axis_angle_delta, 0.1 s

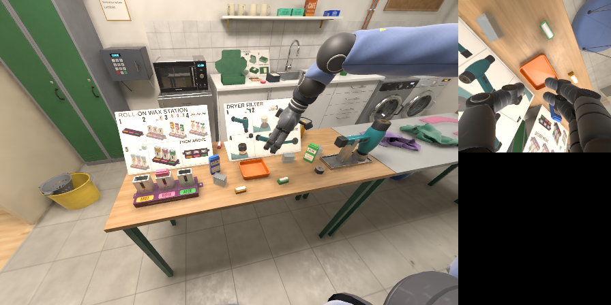R 639 -276 173, 16 26 -95, -83 55 1, 35, tips 0 -30 177, 15 28 178, -15 28 178. Base. Head -8 39. Camera 139 -19 559, 77 -11 -63, -15 -99 0

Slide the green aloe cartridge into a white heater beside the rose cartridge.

position: 0.8 -6.8 0.0; rotation: -0.08 -0.06 -0.99 6.0; gripper: 3.6; thumb: 0.0 0.0 0.0; index: 0.0 0.1 0.0; middle: 0.0 0.0 0.0
base: 0.0 0.0 0.0
